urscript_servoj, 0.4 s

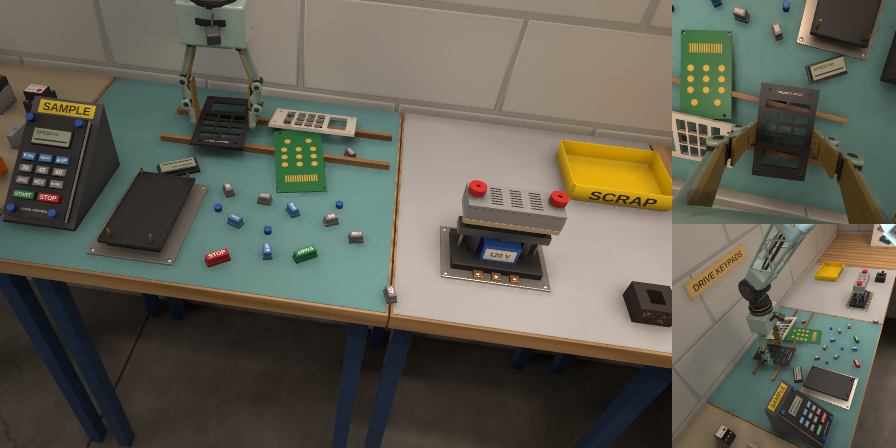R joints 9 47 90 0 43 165, 877 -140 47, -1 0 -100, -10 100 0, 104. Torso joints 146. Camera -35 -448 669, 71 5 -70, 13 -99 6
servoj([0.1646, 0.8276, 1.5696, 0.0024, 0.7515, 2.8787])
rq_move(104)
set_torso([0.146])

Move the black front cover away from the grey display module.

servoj([0.1656, 0.8288, 1.5787, 0.0076, 0.7331, 2.8709])
rq_move(111)
